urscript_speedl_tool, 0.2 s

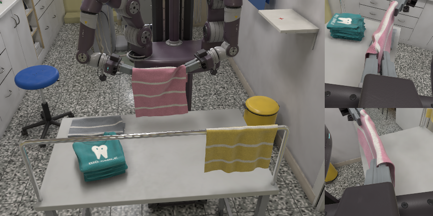R -126 629 1191, 95 29 -12, -11 -6 -99, 2. L 88 630 1212, -91 30 -29, -28 6 96, 10. Base. Camera 1696, -1 57 82, 100 1 0

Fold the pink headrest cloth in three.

speedl(in_tool([-0.042, 0.004, 0.014, -0.01, 0.02, -0.04]), a=5) # right
rq_move(255) # right
speedl(in_tool([-0.046, -0.004, 0.016, 0.01, 0.01, 0.04]), a=5) # left
rq_move(242) # left
set_base([0.000, 0.000, 0.00])
